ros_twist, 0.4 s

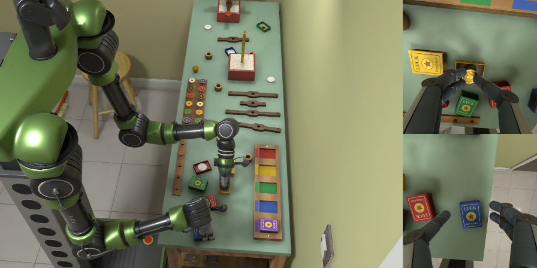R 444 -70 825, 18 3 -98, 15 -99 0, 71, tips 0 -45 146, 12 44 147, -12 44 146. L 495 130 812, 0 1 -100, -1 -100 -1, 12, tips 0 15 146, 12 -14 147, -12 -14 147. Base. Camera 478 -828 2259, -5 63 -77, 100 7 0

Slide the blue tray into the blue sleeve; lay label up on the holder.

right_twist: {linear: {x: -0.038, y: -0.005, z: -0.019}, angular: {x: 0.00, y: 0.00, z: 0.02}}
right_gripper: {position: 0.072}
right_thumb: {thumb_x: 0.000, thumb_y: 0.000, thumb_z: 0.000}
right_index: {index_x: 0.000, index_y: 0.000, index_z: 0.000}
right_middle: {middle_x: 0.000, middle_y: 0.000, middle_z: 0.000}
left_twist: {linear: {x: 0.000, y: 0.000, z: 0.000}, angular: {x: 0.00, y: 0.00, z: 0.00}}
left_gripper: {position: 0.000}
left_thumb: {thumb_x: 0.000, thumb_y: 0.000, thumb_z: 0.000}
left_index: {index_x: 0.000, index_y: 0.000, index_z: 0.000}
left_middle: {middle_x: 0.000, middle_y: 0.000, middle_z: 0.000}
cmd_vel: {linear: {x: 0.000, y: 0.000}, angular: {z: 0.000}}
